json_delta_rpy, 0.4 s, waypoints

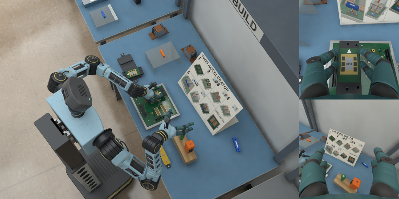R 415 -353 1290, 92 11 -37, 20 -96 21, 112, tips 19 -66 131, 19 66 131, -19 66 131, -19 -66 131. L 534 -42 935, 62 -16 -77, -25 -97 0, 45, tips 19 31 131, 19 -31 131, -19 -34 131, -19 34 131. Base. Camera -85 -733 2907, 26 32 -91, 77 -64 -1

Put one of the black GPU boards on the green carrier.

{"right": {"position": {"x": -0.1, "y": 0.1, "z": 0.1}, "rotation": {"roll": -0.1, "pitch": 0.0, "yaw": 0.0}}, "left": {"position": {"x": -6.8, "y": 0.0, "z": -1.6}, "rotation": {"roll": -0.1, "pitch": -0.4, "yaw": 0.0}, "thumb": {"thumb_x": 0.0, "thumb_y": -0.3, "thumb_z": 0.4}, "index": {"index_x": 0.0, "index_y": -0.3, "index_z": 0.0}, "middle": {"middle_x": 0.0, "middle_y": 34.0, "middle_z": -11.0}, "ring": {"ring_x": 0.0, "ring_y": -35.0, "ring_z": -12.0}}, "base": {"forward": 0.0, "left": 0.1, "turn_left": 0.0}}
